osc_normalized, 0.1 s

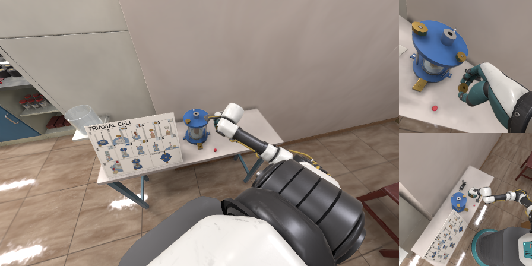R 410 -432 151, 0 0 -100, 90 -44 0, 20, tips 15 28 124, 24 64 125, 6 63 126, -10 42 56, -22 42 51. Base. Head -35 50. Camera 56 -50 714, 52 -37 -77, -58 -81 0

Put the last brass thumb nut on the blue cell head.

[0.055, 0.075, 0.102, 0.000, -0.001, 0.078, 0.88, 0.000, 0.000, 0.000, 0.000, 0.000, 0.000, 0.000, 0.000, 0.000, 0.000, 0.000, 0.000, 0.000, 0.000, 0.000, 0.000, 0.000, 0.000, 0.000, 0.000]
